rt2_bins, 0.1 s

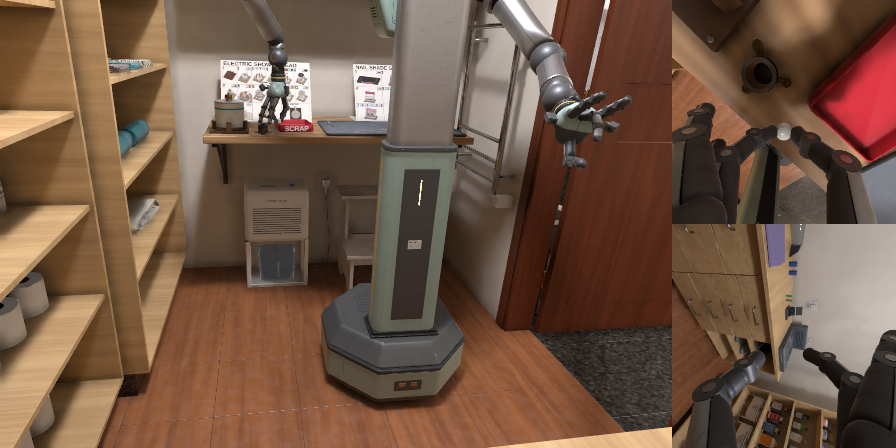R -694 -150 1045, -92 25 -30, -32 -6 95, 44, tips 0 -31 145, 23 102 129, 0 30 147, -23 102 129. L 413 430 924, 0 -1 -100, 72 -70 0, 13, tips 0 16 144, 23 -83 143, 0 -14 146, -23 -78 145. Base. Camera -1508 470 1220, 92 -14 -37, -14 -99 4

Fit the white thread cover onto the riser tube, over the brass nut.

0 128 128 128 128 128 128 166 128 128 128 128 128 128 128 128 128 128 128 128 133 145 142 128 128 128 254 128 128 128 128 128 128 128 128 128 128 128 128 128 128 128
